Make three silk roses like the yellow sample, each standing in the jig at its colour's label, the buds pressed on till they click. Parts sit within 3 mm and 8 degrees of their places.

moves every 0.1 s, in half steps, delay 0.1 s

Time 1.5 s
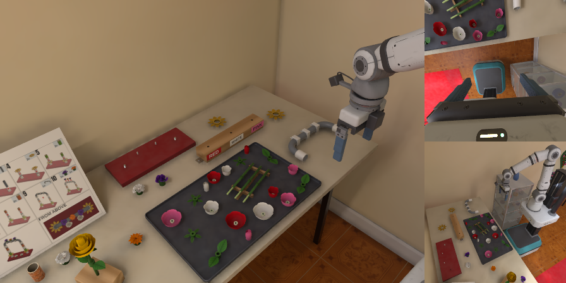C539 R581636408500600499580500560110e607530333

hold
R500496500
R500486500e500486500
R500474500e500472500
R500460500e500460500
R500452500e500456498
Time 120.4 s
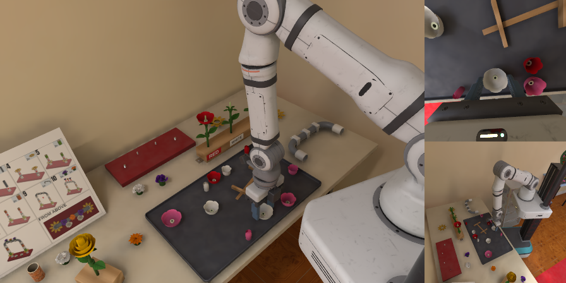C539 R529697410500600500576500565053e526545413

hold
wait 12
R500468502
R497434508
R494412528
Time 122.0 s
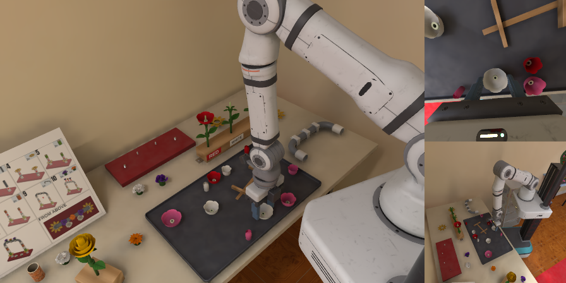C539 R529695410500600500576500565054e527544412

R488414549
R482428575
R479444591
R476454598
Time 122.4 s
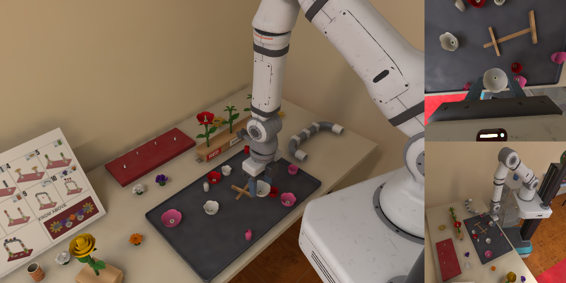C539 R526678419500600500576500565054e537528409

R474458600
R474456600
R476456600
R476458600
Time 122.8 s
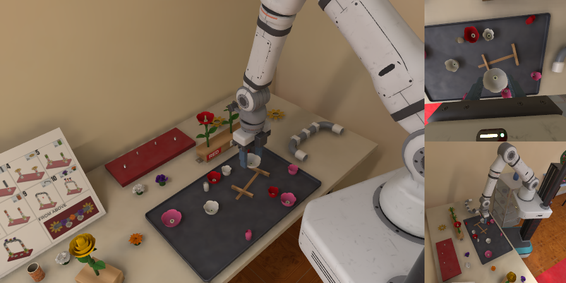C539 R521669440500600500576500565054e545525413

R476458598
R476458598
R476456600
R474458600
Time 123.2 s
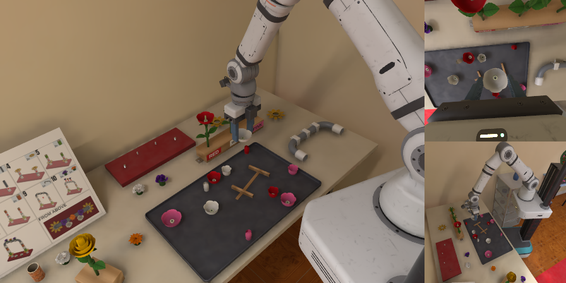C539 R516661460500600500576500565054e549526417

R474462600
R474468600
R474476604
R474488606
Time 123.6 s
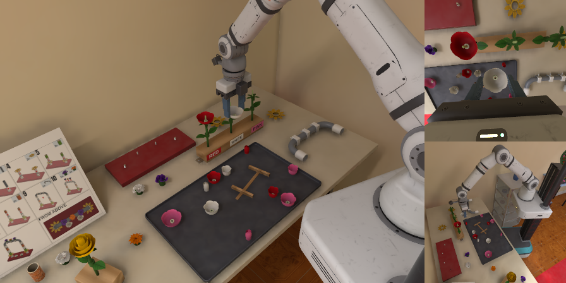C539 R511653481500600500576500565054e549532424

R474496602
R479502587
R485504565
R491502535
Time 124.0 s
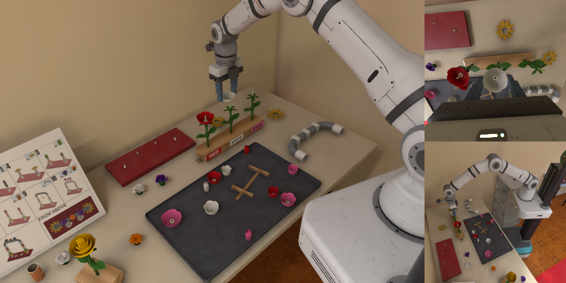C539 R506651502500600499576501565054e548547433

hold
hold
hold
hold
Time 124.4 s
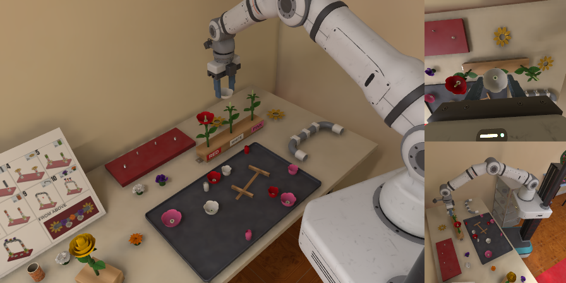C539 R504652506500600500576500565054e548552435

hold
R504500494
R507500492
R509500491
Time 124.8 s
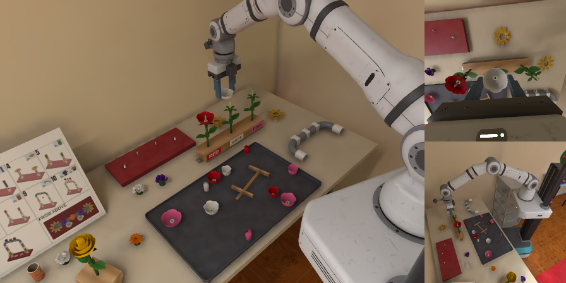C539 R505652506500600500576500565054e548551435

R507500490
R507500490
R509500491
R509500491
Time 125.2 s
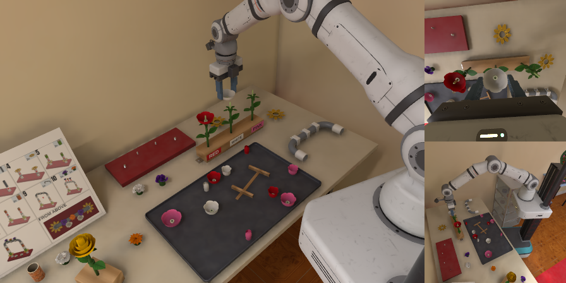C539 R506652504500600500576500565054e548549434

R509500491
R507504490
R507506492
R504508494
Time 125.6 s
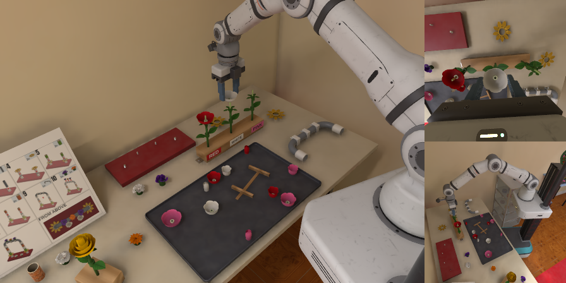C539 R508653502500600500576500565054e549547433

R502510498
R500512500
R500512500
R500510500
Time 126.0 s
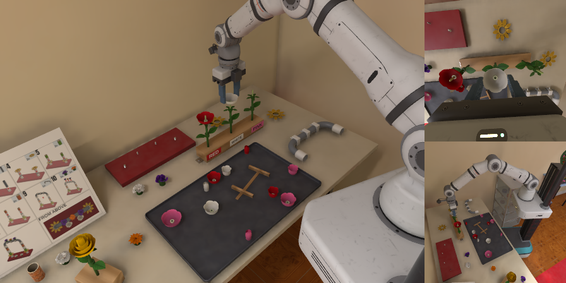C539 R508655502500600500576500565054e549547434

R500510498
R500510500
R500512500
R500512500
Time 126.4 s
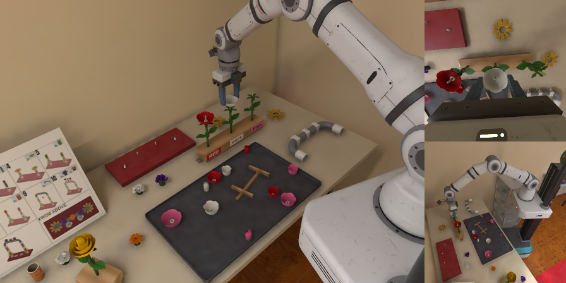C539 R508657502500600500576500565054e549548434

R500512498
R500512500
R500512500
R500508500
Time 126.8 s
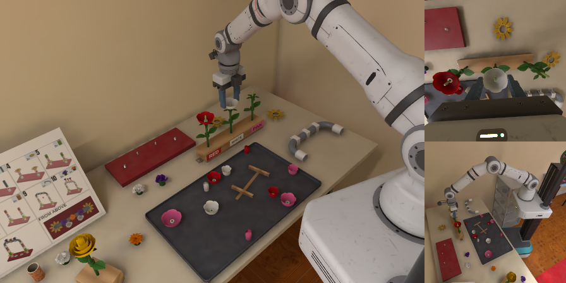C539 R508660502500600500576500565054e548550435

hold
hold
R500500500500500500513
hold
hold
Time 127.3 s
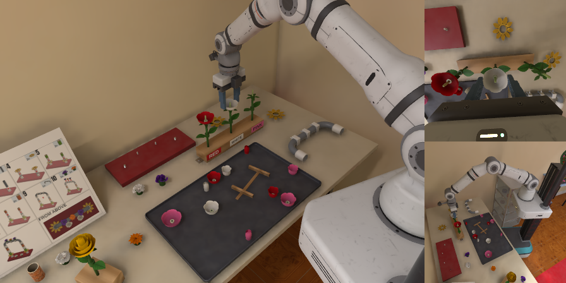C539 R508661502500600500576500565054e548551435

hold
hold
hold
R497468492500502500500
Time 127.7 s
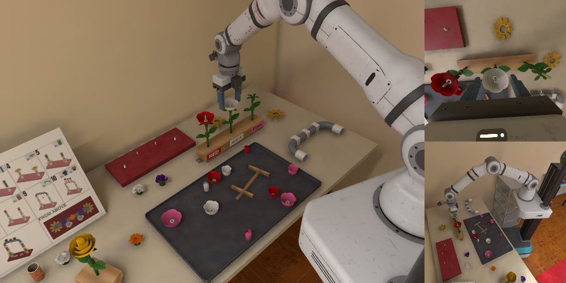C539 R508661502500600500576500565067e548551435

R492444479500506500500
R474448448500512500500
R456482414500520500500
R446506399500524500500
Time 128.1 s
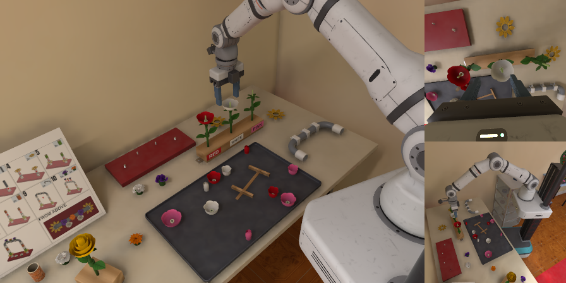C539 R505653494500600500580500560067e548544431

R446518398500524500500
R450526400498524500500
R448534400498524500500
R447538402500524500500
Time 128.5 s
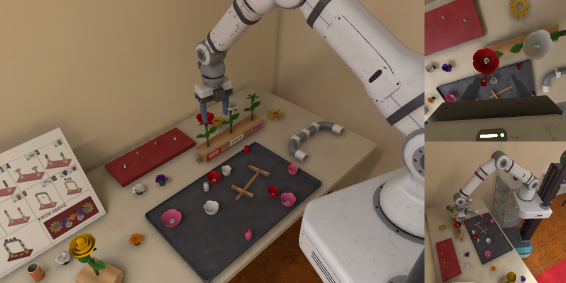C539 R494657474500600500589500545067e541537421

R449540402500524500500
R451540402500524502500
R449540404498524502500
R449540404498524502500
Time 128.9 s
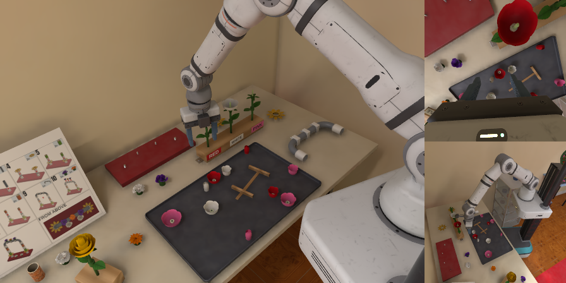C539 R484665453500600500596500529067e532537413

R449540402498524500500
R449540402500524500500
R449540402500524500500
R451542402500524502500
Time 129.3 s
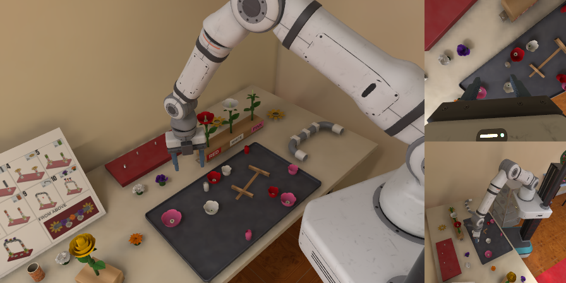C539 R472675431501600500599499510067e520542402

R451540404500524502500
R451544406498526502500
R454550414498524500500
R469556439500518500500
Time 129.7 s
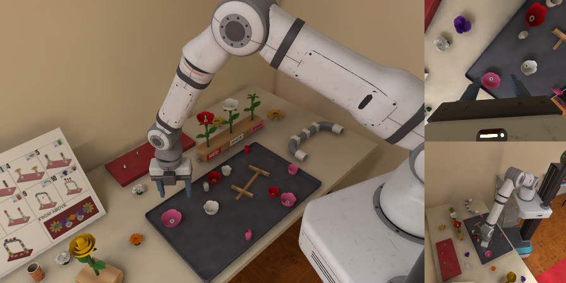C539 R463682414500600500600500494067e513546394

R483554467500510500500
R493534487
R498512496500502502500
R500500500
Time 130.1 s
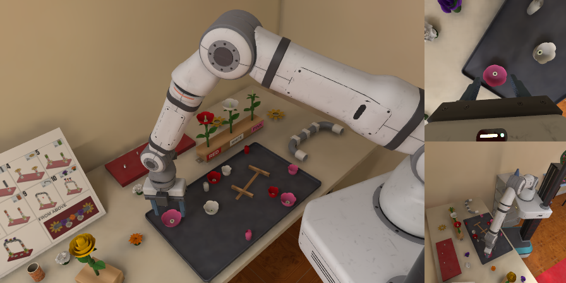C539 R460691408501600500599499488067e507555389

hold
hold
hold
R500514500
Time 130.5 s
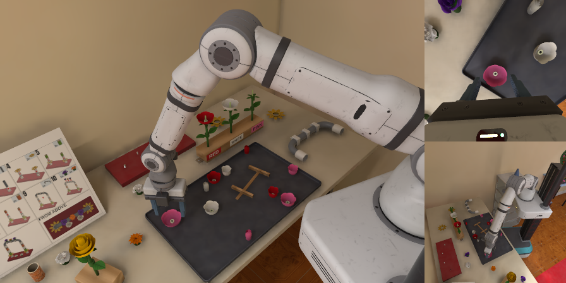C539 R460691408500600500599500487067e507554389

R500528500
R500532500
R498522500
hold
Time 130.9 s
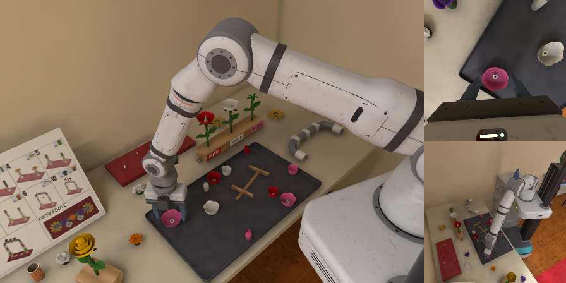C539 R460696408500600500599500487067e506558390

R500502500
hold
hold
R500500500500500500487
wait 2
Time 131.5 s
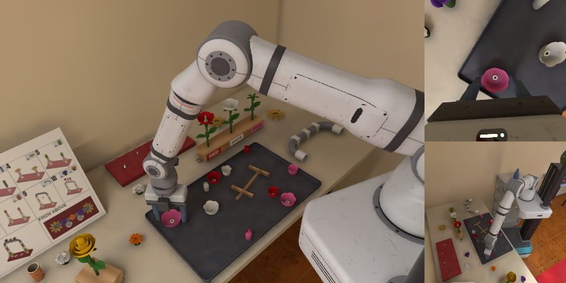C539 R460697407500600500599500487067e506559390

hold
hold
hold
hold
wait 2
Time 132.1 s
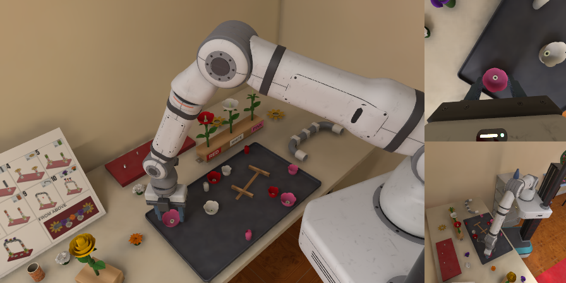C539 R460697407500600500599500487055e506559390

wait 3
R500468502500498500500
R504434506500494500500
R512410525500490500500
R529412544500486500500
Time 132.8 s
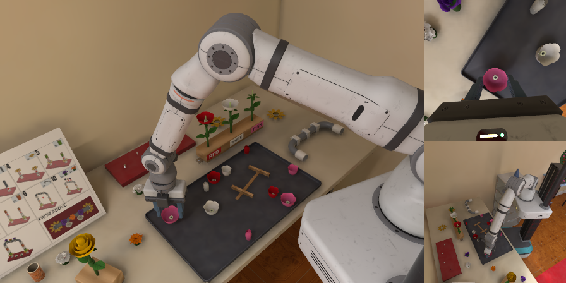C539 R460691408500600500599500489054e507554390

R539424569500482500500
R548440582500480498500
R551450590500482498500
R551452590500482498500
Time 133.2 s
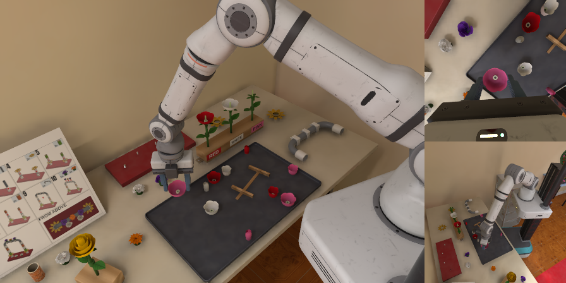C539 R467675420500600500600500501054e516542396

R551452590500482500500
R551452590500482500500
R551454590500482498500
R551452590500482498500
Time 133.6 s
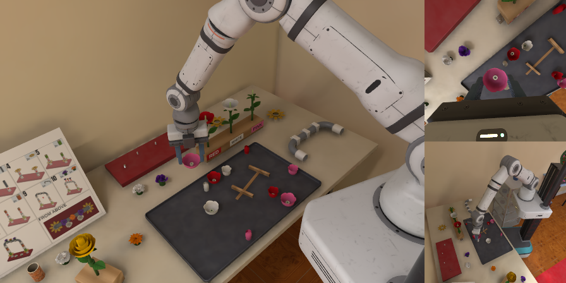C539 R478666439500600500599501514054e526535405

R551452590502482500500
R551450590502482500500
R551452590500480498500
R551456592500480498500
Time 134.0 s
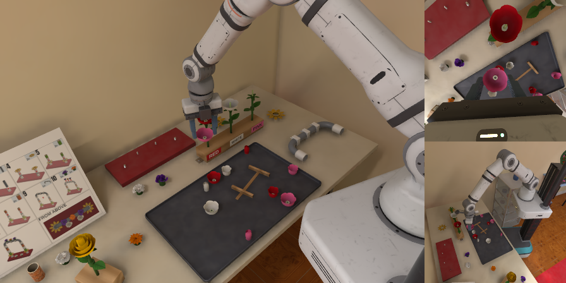C539 R488656458500600500596500527054e536531412

R553462594500482500500
R555470595502482500500
R555484597502482500500
R555496597500482498500
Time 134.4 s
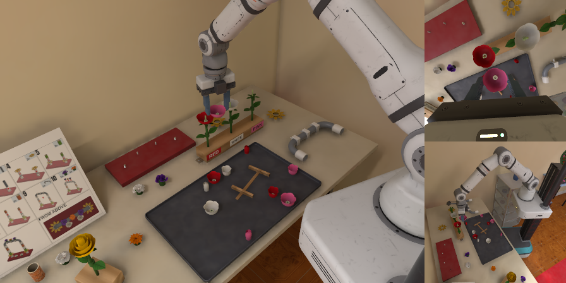C539 R499648477500600500592501540054e544532420

R557506599500482498500
R557510599500482500500
R557512597502482500500
R557512597502482500500
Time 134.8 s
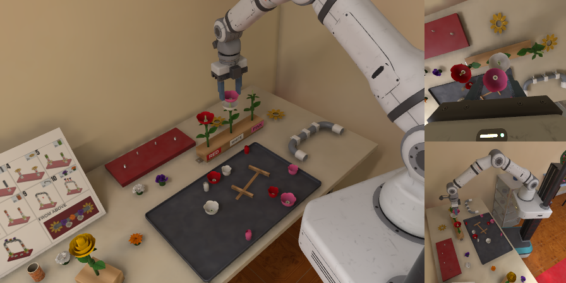C539 R510648497500600499586500551054e551540430

R555512597502482498500
R553512594500482500500
R544510580500486500500
R536508559502492500500
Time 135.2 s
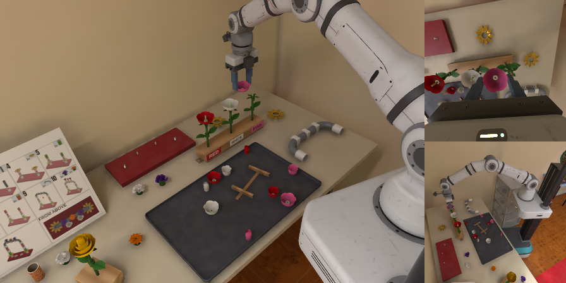C539 R521651517500600500578500562054e556553440

R518502531
R505500510
hold
hold
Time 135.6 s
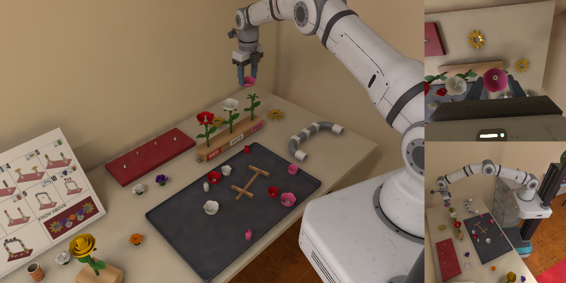C539 R526652525500600500576500565054e559561444

hold
R500498498
R502498496
R507500492
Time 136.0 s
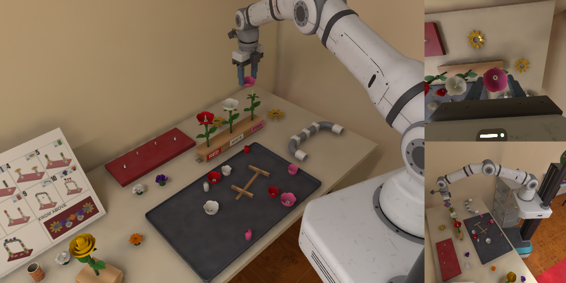C539 R526652525500600500576500565054e559561444

R509500491
R509500491
R509498491
R509500491
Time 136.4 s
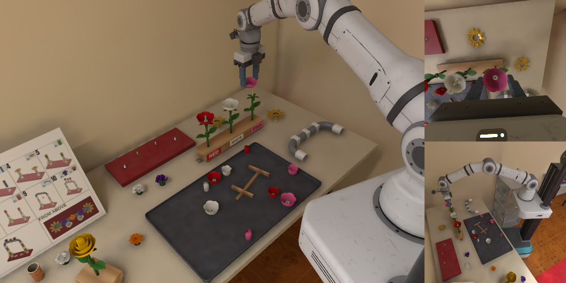C539 R527652523500600500576500565054e560558444

R509500489
R507500490
R507502490
R507506492
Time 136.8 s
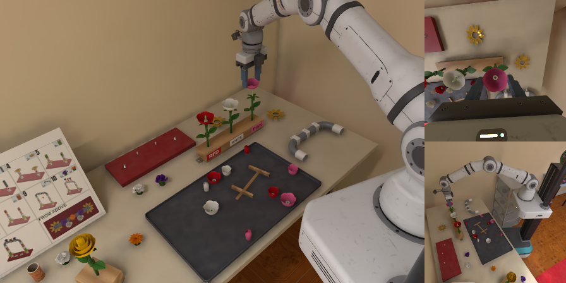C539 R529652522500600500576500565054e560555443

R506508494
R502510498
R500510498
R500512498
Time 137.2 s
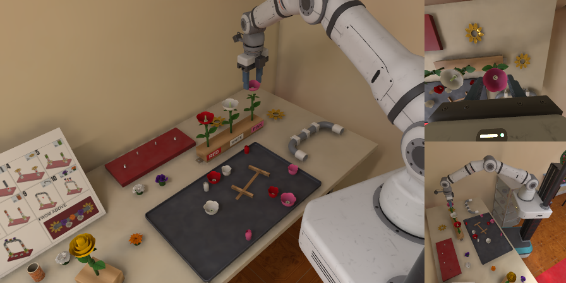C539 R530654521500600500576500565054e561554443

R500512500
R500512500
R500512500
R500510500
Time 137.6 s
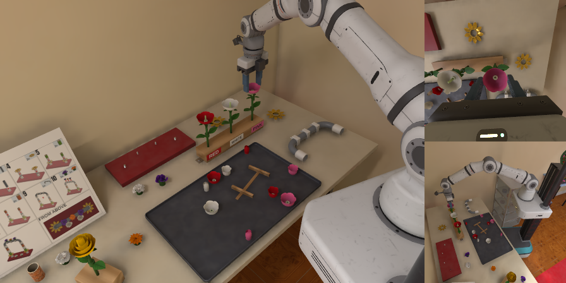C539 R530656521500600500576500565054e561556443

R500510500
R500510500
R500512500
R500512498
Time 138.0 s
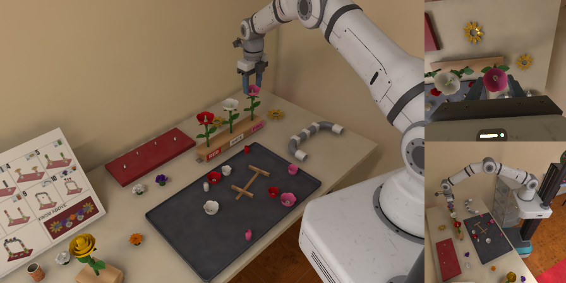C539 R530659521500600500576500565054e560557443

R500510500
hold
hold
hold
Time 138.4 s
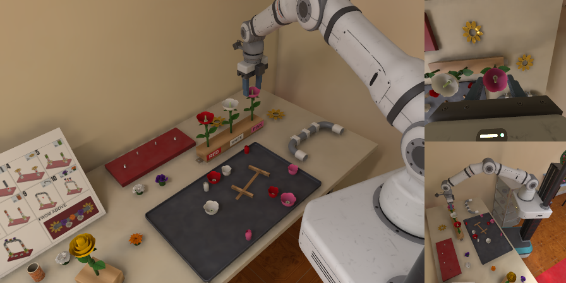C539 R530660521500600500576500565054e560558444

hold
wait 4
R500500500500500500513
hold
hold
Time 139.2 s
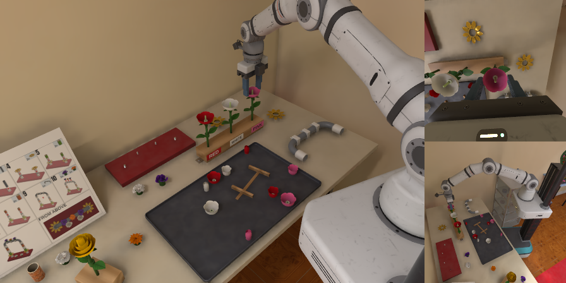C539 R530660521500600500576500565054e560558444

hold
hold
hold
hold
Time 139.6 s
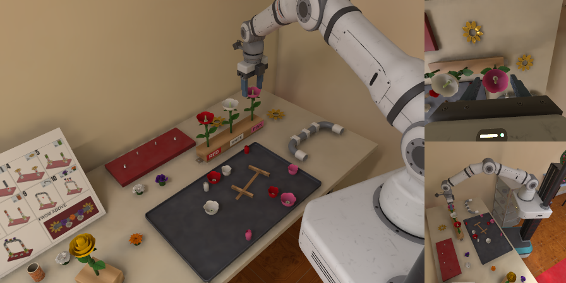C539 R530661521500600500576500565067e560558444

hold
hold
hold
hold
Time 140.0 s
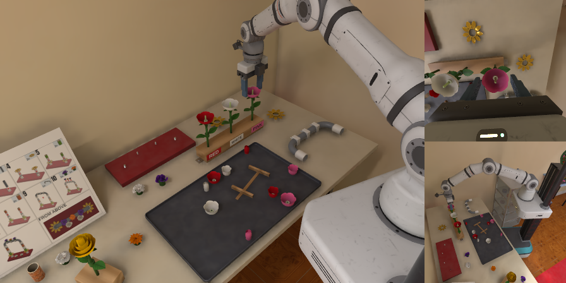C539 R530661521500600500576500565067e560558444

R497470492500502500497
R492444479500506500500
R474448448500514500500
R458478419498522500500
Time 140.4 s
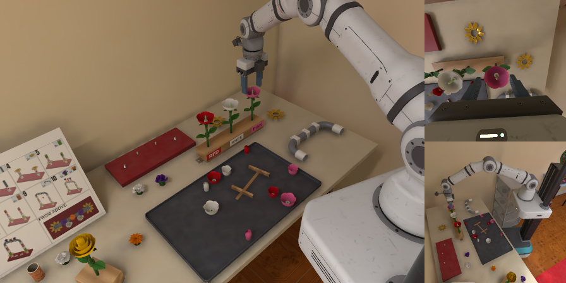C539 R529655519500600501577500564064e560554442

R447496402498526500500
R448498400500528500500
R448498398500528500500
R448500400498528500500
